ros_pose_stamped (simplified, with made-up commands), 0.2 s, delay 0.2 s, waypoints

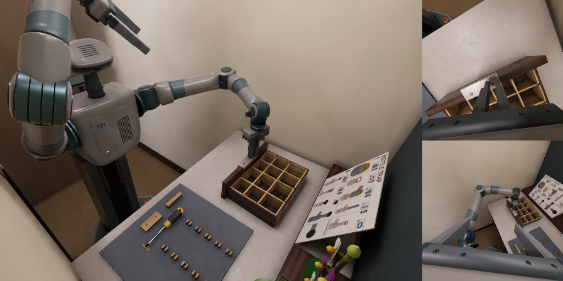R 276 91 677, 18 67 -72, 84 -48 -24, 128. L 609 412 122, 0 0 -100, 38 93 0, 16. Base. Camera 914 -410 849, -45 66 -60, 81 58 3
right_pose: {position: {x: 0.2764, y: 0.0905, z: 0.6766}, orientation: {x: -0.823, y: -0.426, z: -0.255, w: 0.276}}
right_gripper: {position: 0.1280}
left_pose: {position: {x: 0.6085, y: 0.4124, z: 0.1222}, orientation: {x: 0.192, y: 0.981, z: -0.002, w: 0.001}}
left_gripper: {position: 0.0158}
base: {forward: 0.0000, left: 0.0000, turn_left: 0.000}

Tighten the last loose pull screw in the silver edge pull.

right_pose: {position: {x: 0.2763, y: 0.0902, z: 0.6768}, orientation: {x: -0.822, y: -0.426, z: -0.254, w: 0.279}}
left_pose: {position: {x: 0.5964, y: 0.3923, z: 0.1774}, orientation: {x: 0.186, y: 0.983, z: -0.002, w: -0.002}}
left_gripper: {position: 0.0418}
base: {forward: -0.0008, left: 0.0001, turn_left: 0.000}
